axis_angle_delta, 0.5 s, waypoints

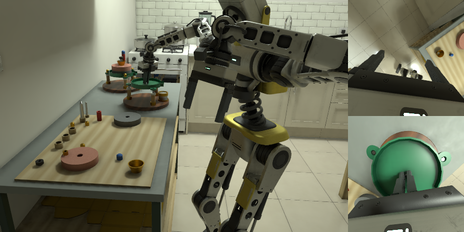R 196 -663 135, 8 -18 -98, -94 -34 -1, 7. L 396 280 311, 30 6 -95, 21 -98 0, 110. Base. Camera 776 880 575, -41 -83 -37, -90 44 2

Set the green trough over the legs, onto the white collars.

right position: 0.0 0.1 -0.5; rotation: -0.94 0.34 0.03 0.1; gripper: 0.0
left position: 0.0 0.1 0.0
base: 0.0 0.0 0.0
